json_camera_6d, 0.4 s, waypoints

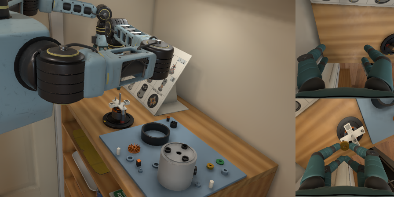R -133 -55 1054, -10 90 43, 5 44 -90, 17, tips 18 -16 130, 19 16 131, -19 4 131, -19 -7 131. L -214 -169 1245, -10 90 43, 52 42 -75, 91, tips 18 53 131, 19 -54 131, -19 -53 131, -19 53 131. Base. Camera 577, 10 -89 -44
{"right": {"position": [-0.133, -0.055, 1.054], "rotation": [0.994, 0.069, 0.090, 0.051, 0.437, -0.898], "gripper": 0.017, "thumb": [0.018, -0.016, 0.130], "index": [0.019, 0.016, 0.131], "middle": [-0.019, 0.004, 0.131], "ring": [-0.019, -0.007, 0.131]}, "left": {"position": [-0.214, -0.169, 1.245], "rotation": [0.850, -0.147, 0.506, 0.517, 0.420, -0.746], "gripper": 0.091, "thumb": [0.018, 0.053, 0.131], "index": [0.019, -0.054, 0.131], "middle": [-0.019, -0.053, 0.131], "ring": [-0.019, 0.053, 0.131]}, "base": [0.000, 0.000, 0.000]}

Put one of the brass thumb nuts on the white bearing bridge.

{"right": {"position": [-0.146, -0.034, 1.072], "rotation": [0.994, 0.096, 0.055, 0.007, 0.440, -0.898], "gripper": 0.002, "thumb": [0.018, -0.007, 0.127], "index": [0.019, 0.000, 0.124], "middle": [-0.019, -0.012, 0.122], "ring": [-0.019, 0.008, 0.123]}, "left": {"position": [-0.214, -0.169, 1.245], "rotation": [0.850, -0.147, 0.507, 0.517, 0.420, -0.746], "gripper": 0.091, "thumb": [0.018, 0.053, 0.131], "index": [0.019, -0.054, 0.131], "middle": [-0.019, -0.053, 0.132], "ring": [-0.019, 0.053, 0.132]}, "base": [0.000, 0.000, 0.000]}
